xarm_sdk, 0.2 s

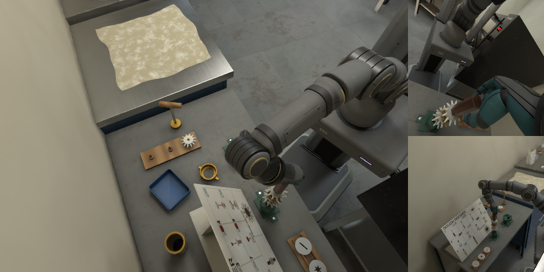R 486 -23 264, 0 0 -100, -72 70 0, 24, tips 10 15 104, 14 65 105, 5 37 58. Camera 741 7 888, -29 -37 -88, -72 70 -5
arm.set_servo_cartesian([485.9, -23.0, 263.6, 180.0, -0.1, -134.1])
arm.set_gripper_position(248)
arm.move_thumb(10.2, 15.2, 103.7)
arm.move_index(13.8, 65.1, 105.1)
arm.move_middle(5.0, 37.5, 58.2)

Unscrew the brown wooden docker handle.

arm.set_servo_cartesian([485.5, -23.3, 262.7, 180.0, -0.1, -142.3])
arm.set_gripper_position(230)
arm.move_thumb(12.1, 15.4, 104.5)
arm.move_index(13.0, 63.7, 105.1)
arm.move_middle(5.0, 36.9, 61.3)
